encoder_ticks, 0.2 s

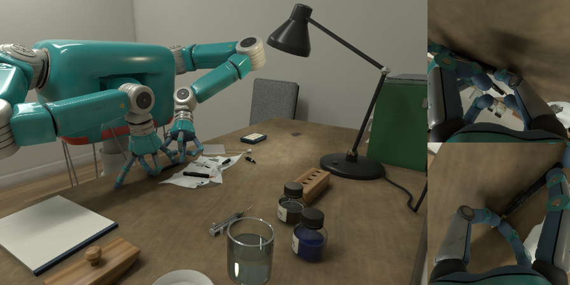R joints 67 43 -64 122 77 -87 92, 349 -95 6, -4 16 -99, 100 -4 -5, 1, tips 0 -7 111, 79 0 120, 0 8 112, -100 0 104. L joints 97 38 -108 135 -159 56 -82, 354 10 13, 42 -52 -74, -50 55 -67, 6, tips 0 0 123, 20 0 91, 0 -19 91, -19 0 91. Torso joints 309. Camera 930 -500 315, -63 72 -31, 75 66 -1
2806,2534,1318,3440,2920,1057,3092,1,0,-7,111,79,0,120,0,8,112,-100,0,104,3148,2481,820,3586,236,2686,1115,6,0,0,123,20,0,91,0,-19,91,-19,0,91,309

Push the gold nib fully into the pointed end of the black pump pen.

2787,2542,1323,3444,2911,1081,3087,0,0,-4,108,79,0,120,0,2,108,-94,0,110,3148,2481,820,3586,237,2685,1115,6,0,1,124,20,0,91,0,-20,91,-20,0,91,309
